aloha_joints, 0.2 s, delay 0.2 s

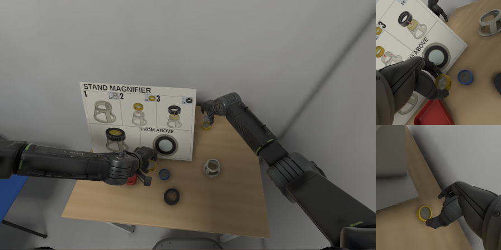R joints 39 11 -39 59 31 -50 0, 632 -83 69, 0 0 -100, 90 43 0, 39, tips 12 4 105, 13 74 105, 5 36 63, -8 34 56, -18 32 50. L joints 67 49 -118 118 6 -51 90, 407 139 74, 1 -1 -100, -94 34 -1, 36, tips 13 -13 105, 20 -62 106, 5 -62 105, -8 -36 47, -19 -35 43. Torso joints 848. Base. Head 0 54. Camera 128 1 708, 59 0 -81, 0 -100 0
[1.166, 0.859, -2.059, 2.065, 0.101, -0.898, 1.565, 0.45, 0.013, -0.013, 0.105, 0.020, -0.062, 0.106, 0.005, -0.062, 0.105, -0.008, -0.036, 0.047, -0.019, -0.035, 0.043, 0.683, 0.190, -0.683, 1.034, 0.533, -0.875, 0.006, 0.48, 0.012, 0.004, 0.105, 0.013, 0.074, 0.105, 0.005, 0.036, 0.063, -0.008, 0.034, 0.056, -0.018, 0.032, 0.050, 0.848, 0.000, 0.000, 0.000, 0.000, 0.942]

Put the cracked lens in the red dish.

[1.126, 1.116, -2.049, 2.059, 0.029, -0.783, 1.621, 0.26, 0.014, -0.028, 0.103, 0.019, -0.055, 0.104, 0.005, -0.056, 0.104, -0.009, -0.036, 0.047, -0.018, -0.035, 0.043, 0.684, 0.189, -0.683, 1.032, 0.534, -0.874, 0.005, 0.48, 0.013, 0.004, 0.105, 0.012, 0.074, 0.105, 0.005, 0.037, 0.063, -0.008, 0.034, 0.056, -0.017, 0.032, 0.050, 0.848, 0.000, 0.000, 0.000, -0.001, 0.942]
